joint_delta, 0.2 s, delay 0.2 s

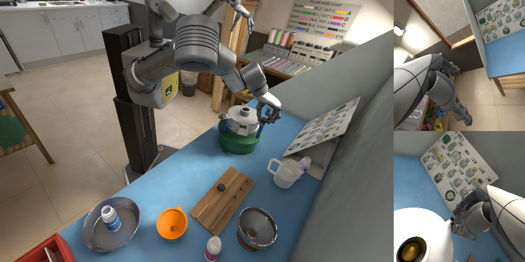R joints 120 56 -118 125 62 -49 99, 622 -92 984, 0 0 -100, 99 12 0, 23, tips 15 31 134, 27 70 135, 7 71 135, -11 46 60. L joints -28 93 76 115 102 -98 25, 385 555 1196, 0 0 -100, -100 0 0, 104, tips 9 10 133, 25 -112 135, 7 -113 135, -11 -113 131. Torso joints 612. Base. Camera 501 -834 1464, -19 74 -65, 95 30 7

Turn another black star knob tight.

R544349522411758230886485t503530489i497483495m499486495r500500500 L500503500499501499502500 T499 B500500500
